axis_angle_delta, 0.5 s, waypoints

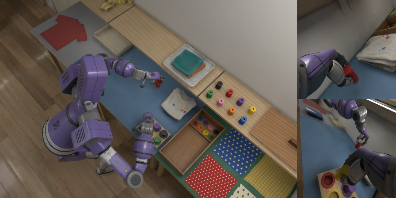R 410 -93 850, 4 7 -100, 41 91 8, 34, tips 15 21 125, 23 70 126, 7 70 125, -10 43 56. L 595 174 847, 26 -1 -97, -96 4 -26, 35, tips 15 -21 124, 24 -71 125, 6 -71 125, -10 -42 56. Base. Camera 200 -678 2353, 17 44 -88, 94 -34 1

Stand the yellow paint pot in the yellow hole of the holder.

right position: 0.5 -6.1 -4.0; rotation: -0.14 0.15 0.98 4.1; gripper: 1.9; thumb: 0.1 1.2 -0.3; index: 0.0 -0.5 -0.1; middle: -0.1 -0.5 -0.1; ring: 0.0 0.0 0.1
left position: -6.4 -2.4 0.1; rotation: -0.01 0.04 -1.00 7.7; gripper: 2.0; thumb: 0.1 -1.2 -0.2; index: -0.1 0.7 -0.1; middle: 0.0 0.5 -0.1; ring: 0.0 0.0 0.0
base: 0.0 0.0 0.0
